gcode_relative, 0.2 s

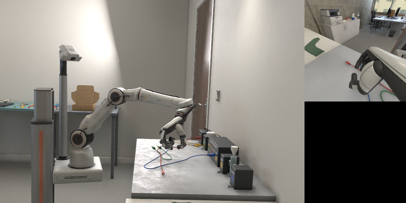R 518 -467 94, 8 -53 -84, -99 -10 -3, 9, tips 25 45 154, 25 89 156, 9 61 105, -14 57 94, -30 55 85. Base. Camera 14 -1943 507, 24 96 -11, 97 -24 3

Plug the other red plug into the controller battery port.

G91 G1 X0.0 Y-1.1 Z-0.6 A0.2 B0.0 C0.0 S9.1
M100 (base) 0.0 -45.9 0.0
